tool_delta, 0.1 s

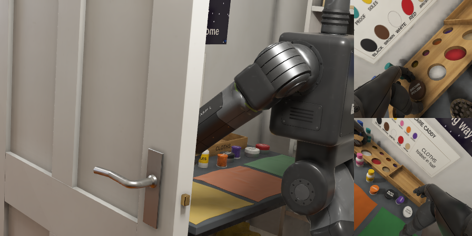R 322 349 1941, 0 100 0, -80 0 59, 96, tips 15 -12 123, 21 106 124, 4 106 125, -13 107 122, -28 104 102. L -114 498 1728, 0 100 1, 59 1 -81, 64, tips 15 -7 124, 24 -86 125, 6 -86 126, -10 -40 66, -22 -39 59. Base. Camera 537, 2 20 98, 100 -8 0

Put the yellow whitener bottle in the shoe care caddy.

R500500500 L500500500t500500500i500500500m500500500r500500499l500500500
